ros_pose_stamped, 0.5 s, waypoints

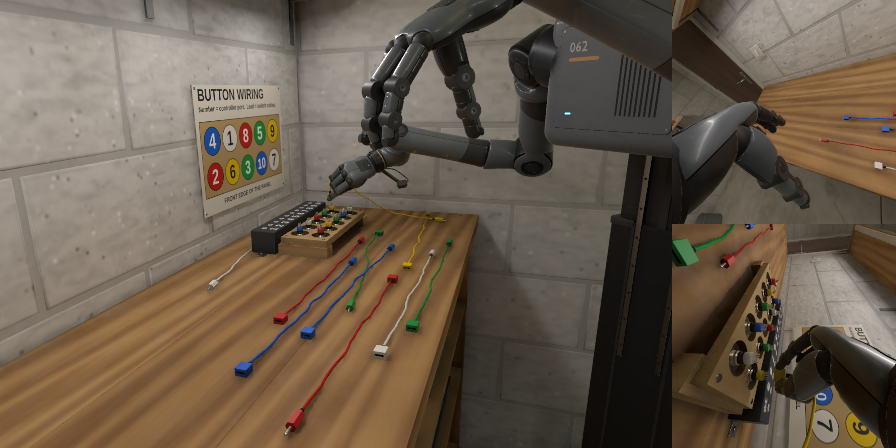R 351 -641 951, 55 -55 -64, 80 56 20, 3, tips 14 34 123, 25 61 125, 6 45 63, -14 43 56. L 586 152 1189, 0 0 -100, -100 0 0, 96, tips 17 13 122, 29 -106 123, 6 -107 125, -18 -107 121. Base. Camera 860 558 1226, -38 -89 -27, -92 40 -2
right_pose: {position: {x: 0.3512, y: -0.6415, z: 0.9514}, orientation: {x: 0.454, y: 0.782, z: -0.109, w: 0.413}}
right_gripper: {position: 0.0025}
right_thumb: {thumb_x: 0.0137, thumb_y: 0.0341, thumb_z: 0.1232}
right_index: {index_x: 0.0248, index_y: 0.0614, index_z: 0.1247}
right_middle: {middle_x: 0.0056, middle_y: 0.0449, middle_z: 0.0631}
right_ring: {ring_x: -0.0136, ring_y: 0.0430, ring_z: 0.0564}
left_pose: {position: {x: 0.5865, y: 0.1523, z: 1.1889}, orientation: {x: 0.707, y: -0.707, z: 0.000, w: 0.000}}
left_gripper: {position: 0.0960}
left_thumb: {thumb_x: 0.0169, thumb_y: 0.0126, thumb_z: 0.1220}
left_index: {index_x: 0.0291, index_y: -0.1060, index_z: 0.1235}
left_middle: {middle_x: 0.0056, middle_y: -0.1069, middle_z: 0.1246}
left_ring: {ring_x: -0.0180, ring_y: -0.1070, ring_z: 0.1210}
base: {forward: 0.0000, left: 0.0000, turn_left: 0.000}

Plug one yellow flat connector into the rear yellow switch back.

right_pose: {position: {x: 0.3494, y: -0.6403, z: 0.9449}, orientation: {x: 0.467, y: 0.764, z: -0.110, w: 0.431}}
right_gripper: {position: 0.0000}
right_thumb: {thumb_x: 0.0165, thumb_y: 0.0446, thumb_z: 0.1204}
right_index: {index_x: 0.0237, index_y: 0.0507, index_z: 0.1218}
right_middle: {middle_x: 0.0056, middle_y: 0.0450, middle_z: 0.0638}
right_ring: {ring_x: -0.0134, ring_y: 0.0426, ring_z: 0.0569}
left_pose: {position: {x: 0.5864, y: 0.1516, z: 1.1891}, orientation: {x: 0.707, y: -0.707, z: -0.001, w: 0.001}}
